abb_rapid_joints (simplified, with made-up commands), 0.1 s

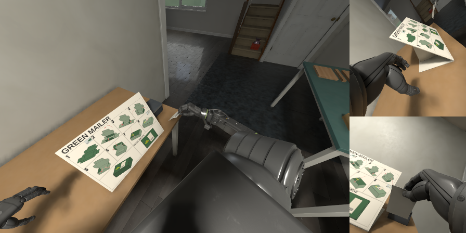R joints -29 46 18 99 -22 41 83, 433 -370 177, 63 57 -52, 57 12 82, 0, tips 13 37 104, 18 44 105, 7 44 105, -9 36 47, -18 35 42. L joints 103 85 -131 117 120 -18 -50, 437 270 173, 17 -20 -97, -62 74 -26, 58, tips 13 -4 105, 18 -75 105, 3 -75 105, -11 -75 102, -23 -75 92. Torso joints 775. Base. Head -41 49. Camera 114 -55 662, 50 -43 -75, -65 -76 0
T_ROB_R: MoveAbsJ [-29.5,45.6,18.2,98.7,-21.9,40.8,83.0], v10, fine, tool0;
T_ROB_R: g_MoveTo 0.0;
T_ROB_R: Set_thumb [12.6,36.8,103.6];
T_ROB_R: Set_index [17.8,44.0,104.6];
T_ROB_R: Set_middle [6.8,44.1,104.8];
T_ROB_R: Set_ring [-8.8,35.8,46.7];
T_ROB_R: Set_little [-18.4,35.4,42.2];
T_ROB_L: MoveAbsJ [103.4,84.7,-131.2,117.2,119.6,-18.0,-50.1], v10, fine, tool0;
T_ROB_L: g_MoveTo 58.3;
T_ROB_L: Set_thumb [12.8,-3.8,104.8];
T_ROB_L: Set_index [17.9,-74.8,105.3];
T_ROB_L: Set_middle [3.4,-74.5,105.1];
T_ROB_L: Set_ring [-10.7,-75.2,102.4];
T_ROB_L: Set_little [-22.9,-75.4,91.5];
Set_torso [775.1];
Set_base [0.0,0.0,0.0];
Set_head [-40.8,48.7];

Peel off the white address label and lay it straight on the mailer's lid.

T_ROB_R: MoveAbsJ [-29.1,45.7,17.9,98.5,-22.0,40.7,83.1], v200, fine, tool0;
T_ROB_R: Set_thumb [16.2,57.8,93.1];
T_ROB_R: Set_index [16.5,30.7,97.9];
T_ROB_R: Set_middle [3.7,31.6,97.3];
T_ROB_R: Set_ring [-8.5,35.6,47.0];
T_ROB_R: Set_little [-17.8,34.7,42.8];
T_ROB_L: MoveAbsJ [103.2,84.4,-131.1,116.9,120.1,-17.9,-50.4], v200, fine, tool0;
T_ROB_L: g_MoveTo 58.0;
T_ROB_L: Set_thumb [12.2,-3.4,103.9];
T_ROB_L: Set_index [17.9,-74.6,105.3];
T_ROB_L: Set_middle [3.1,-74.5,105.1];
T_ROB_L: Set_ring [-10.7,-75.1,102.4];
T_ROB_L: Set_little [-22.7,-76.8,91.0];
Set_base [-13.9,36.1,-0.3];
